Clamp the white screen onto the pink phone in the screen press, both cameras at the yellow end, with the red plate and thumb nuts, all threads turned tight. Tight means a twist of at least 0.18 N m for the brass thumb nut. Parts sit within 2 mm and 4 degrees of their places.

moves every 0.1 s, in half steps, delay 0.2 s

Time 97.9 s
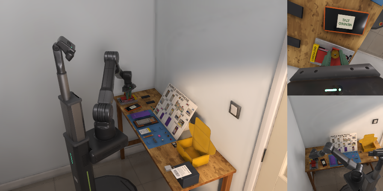C530 R467790747500600500420500440026e444667684

R500496500501614499500
R500496500501612499500
R500496500501612499500
R500496500501612499500
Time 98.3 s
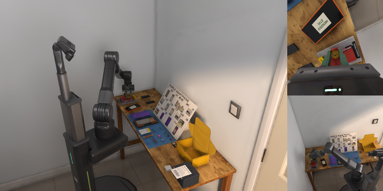C530 R467790747500600499400500507026e444667684

R500496500501614499500
R500496500501614499500
R500496500501612499500
R501496499501612499500
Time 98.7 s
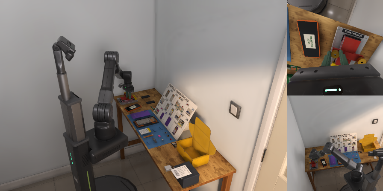C530 R467790747500600500437500578026e444667684

R501496499500614500500
R501496499500612500500
R501496499501612499500
R501496499501612499500
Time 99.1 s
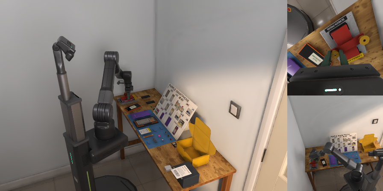C530 R467790747500600500515500599026e444667684

R500496497501610499511
R500496497501610499500
R500496497501604499500
R500496497500566500500
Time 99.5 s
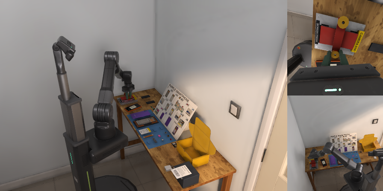C530 R467790747500600500588500548026e444667684

R500496497500524500500
hold
hold
hold
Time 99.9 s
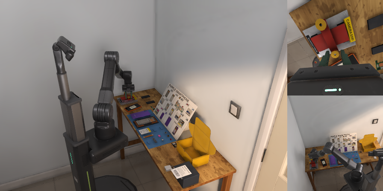C530 R467789747500600500599500510037e444667684

hold
R499498499501460499500
R499498499500418500500
R500498497500402500500
R501498499500402500500
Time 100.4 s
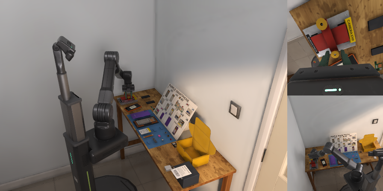C530 R467790747500600500598500521037e444667684

R500498497500402500500
R500498497500402500500
R500498497500402500500
R500496497500406500500
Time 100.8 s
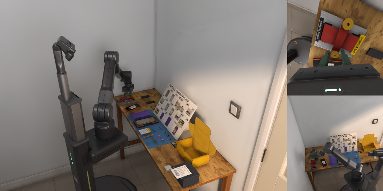C530 R467790747500600500559500581037e444667684

R499484499500426500500
R497472503500448500500
R488468528500458500500
R476474556500460500500
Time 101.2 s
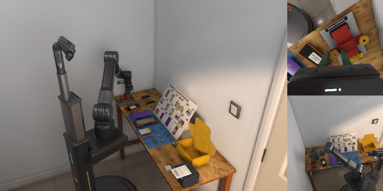C530 R467789747500600500497500600037e444666684

R468484577500462500500
R466496581500462500500
R472514564500462500500
R480526540501462501500
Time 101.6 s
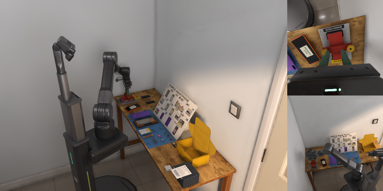C530 R462783760501600500464500593037e440672689

R492526518501462501500
R497528506500458500497
R500512500500436500500
R499500496500412500500
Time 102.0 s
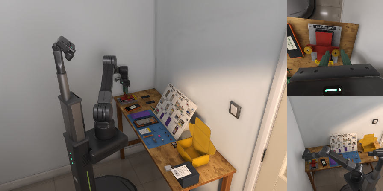C530 R459788768500600500442500581037e439679692

R500496497501402501500
R500496497501398501500
R500498497500398500500
R500498497501398499500
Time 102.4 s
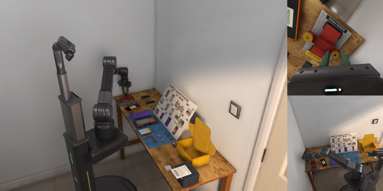C530 R458790768500600500407500536034e439680693

R499498499501398499500
R500496497500398500500
R500498497500398500500
R500498497500398500500
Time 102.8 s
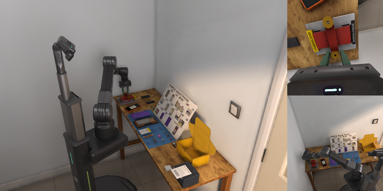C530 R458790768500600500408500462034e439680693

R500498497500400500500
R499498499500400500500
R500498497500398500500
R500498497500398500500
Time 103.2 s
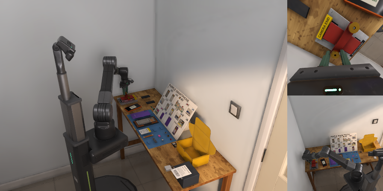C530 R458790768500600500459500409034e439680693

R500498497500398500500
R500498497500398500485
R499496499500398500500
R499496499501412501500
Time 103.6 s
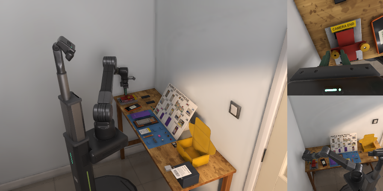C530 R458790768500600500532500405034e439680693

R500498497501486501500
R502498496500566500500
R501498499501604499500
R500498500501610499500
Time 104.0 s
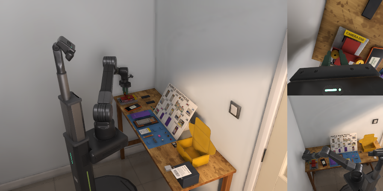C530 R458790768500600500573500432025e439680693

R499498499500612500500
R499498499500612500500
R500498497500612500500
R501498499500612500500
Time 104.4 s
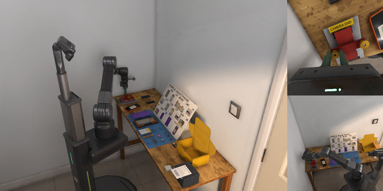C530 R458790768500600500503500400025e439680693

R501498499500612500500
R500498500501610499500
R499498499500610500500
R499498499500612500500
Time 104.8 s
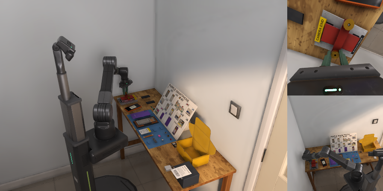C530 R458790768500600500428500430025e439680693

R501498499501612499500
R501498499501612499500
R501498499500612500500
R500498500500610500500
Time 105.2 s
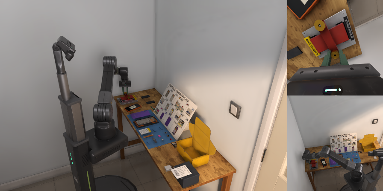C530 R458790768500600500400500505025e439680693

R500498500501610499500
R500498500501612499510
R501498499500612500509
R501498499500596500500
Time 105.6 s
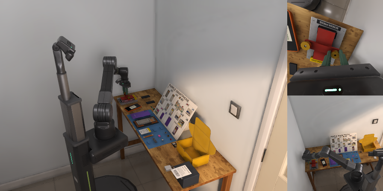C530 R458790768500600500444500583025e439680693

R501498499501520499500
R499498496500436500500
R497496497500394500500
R499496499500388500500
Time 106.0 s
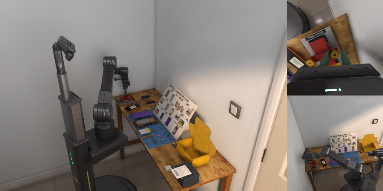C530 R459790768500600500485500599034e439680693

R500498497500388500500
R500498497500386500500
R500498497500386500500
R500498497500386500500
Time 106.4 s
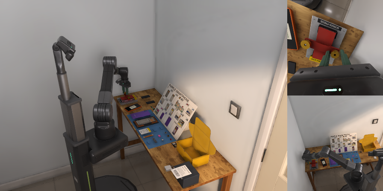C530 R458790768500600500413500549034e439680693

R500498497500388500500
R500498497500388500500
R500498497500386500500
R499498499500386500500
